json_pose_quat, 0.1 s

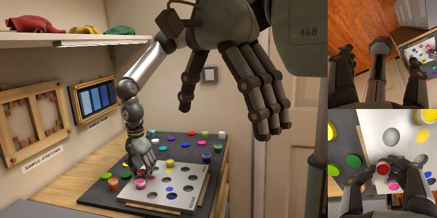R 376 -499 916, 0 1 -100, -51 86 1, 30, tips 0 -23 145, 23 21 146, 0 25 147, -23 21 146. L 486 -24 1264, 0 0 -100, 0 -100 0, 126, tips 0 76 145, 23 -74 147, 0 -74 147, -23 -74 147. Base. Camera 724 175 1357, -56 -79 -27, -80 60 -9
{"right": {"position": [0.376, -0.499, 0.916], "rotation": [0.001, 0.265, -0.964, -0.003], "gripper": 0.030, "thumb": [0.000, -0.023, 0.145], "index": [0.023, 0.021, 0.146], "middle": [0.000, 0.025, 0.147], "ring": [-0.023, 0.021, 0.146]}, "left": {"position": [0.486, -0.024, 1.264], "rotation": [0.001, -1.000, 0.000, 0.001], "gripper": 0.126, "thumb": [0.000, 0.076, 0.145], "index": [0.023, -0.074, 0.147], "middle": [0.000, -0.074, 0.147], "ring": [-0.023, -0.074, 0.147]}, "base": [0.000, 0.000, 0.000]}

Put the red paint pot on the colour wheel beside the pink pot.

{"right": {"position": [0.375, -0.498, 0.915], "rotation": [0.001, 0.265, -0.964, -0.002], "gripper": 0.028, "thumb": [0.000, -0.022, 0.145], "index": [0.023, 0.022, 0.146], "middle": [0.000, 0.024, 0.147], "ring": [-0.023, 0.022, 0.146]}, "left": {"position": [0.485, -0.024, 1.264], "rotation": [0.001, -1.000, 0.000, 0.000]}}
